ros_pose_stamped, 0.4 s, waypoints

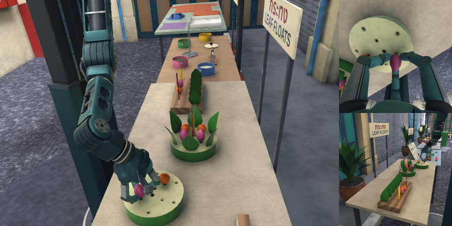R 348 -333 79, -7 15 -99, -91 -42 0, 25, tips 0 -21 152, 18 10 152, -18 10 152. Base. Camera 690 -760 629, -40 77 -50, 90 42 -8
pose: {position: {x: 0.3482, y: -0.3328, z: 0.0789}, orientation: {x: -0.840, y: 0.536, z: 0.073, w: 0.045}}
gripper: {position: 0.0251}
thumb: {thumb_x: 0.0000, thumb_y: -0.0210, thumb_z: 0.1517}
index: {index_x: 0.0179, index_y: 0.0103, index_z: 0.1519}
middle: {middle_x: -0.0182, middle_y: 0.0105, middle_z: 0.1515}
base: {forward: 0.0000, left: 0.0000, turn_left: 0.000}

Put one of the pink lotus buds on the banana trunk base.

pose: {position: {x: 0.3483, y: -0.3330, z: 0.0768}, orientation: {x: -0.840, y: 0.537, z: 0.072, w: 0.045}}
gripper: {position: 0.0102}
thumb: {thumb_x: 0.0000, thumb_y: -0.0182, thumb_z: 0.1510}
index: {index_x: 0.0132, index_y: 0.0081, index_z: 0.1500}
middle: {middle_x: -0.0148, middle_y: 0.0082, middle_z: 0.1497}
